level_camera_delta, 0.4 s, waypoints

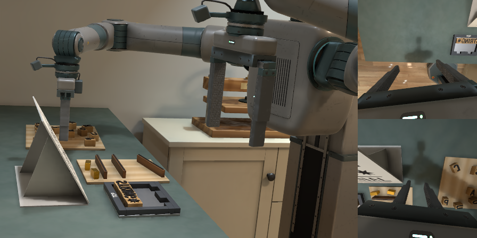R -294 390 1549, 0 100 0, -18 0 98, 46. L 115 205 955, 0 100 0, -47 0 88, 128. Base. Camera 467, 2 20 98, 100 -9 0

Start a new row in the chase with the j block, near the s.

R416505605501585501500 L500500500 B500500500
